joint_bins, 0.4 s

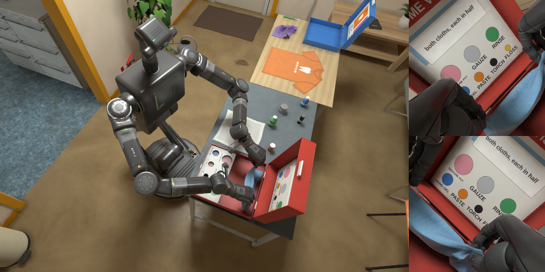R joints 72 29 -85 75 -131 32 -148, 645 -69 852, 22 14 -97, 84 48 26, 0, tips 16 41 122, 20 56 125, 4 56 125, -13 52 122, -28 54 109. L joints 59 28 -68 95 15 -71 65, 596 96 873, 26 0 -97, -97 0 -26, 0, tips 14 -38 125, 21 -50 126, 4 -48 126, -13 -47 121, -28 -49 110. Torso joints 290. Base. Camera 657 -475 1949, -30 43 -85, 78 62 3

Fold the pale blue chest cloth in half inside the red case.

111 139 138 147 91 122 151 0 128 128 128 128 128 128 128 128 128 128 128 128 128 128 128 115 130 124 139 101 129 144 2 128 128 128 128 128 128 128 128 128 128 128 128 128 128 128 128 128 128 128
